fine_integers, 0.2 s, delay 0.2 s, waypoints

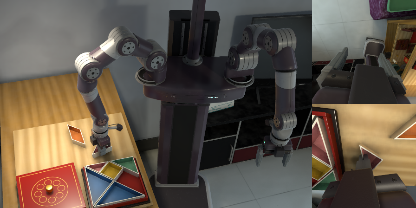R 163 -405 31, -1 0 -100, -86 -51 1, 2. L 418 276 260, 0 0 -100, 0 -100 0, 94. Base. Camera 1481 -241 1485, -75 4 -66, 2 100 4
16316,-40450,3136,27209,-15526,-103,238,41767,27633,26042,31409,-2,-23,9400,0,0,0

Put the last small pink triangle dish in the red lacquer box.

16354,-40382,4347,27256,-15606,-17,42,41787,27588,26060,31409,-2,-14,9400,12,-10,11
